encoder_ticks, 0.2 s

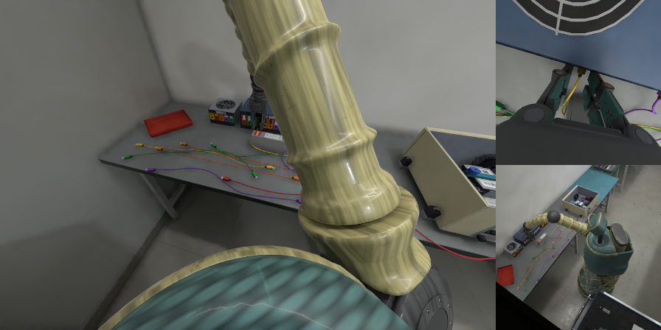R joints 139 -6 -28 100 31 -48 3, 745 -410 65, 1 0 -100, -68 -73 -1, 29. Torso joints 478. Base. Head -27 46. Camera 122 -37 527, 61 -31 -72, -45 -89 0
3624,1977,1732,3183,2401,1507,2086,29,478,0,0,2048,1742,2576

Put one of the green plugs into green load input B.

3640,1950,1730,3181,2407,1473,2099,29,479,0,0,2048,1744,2576
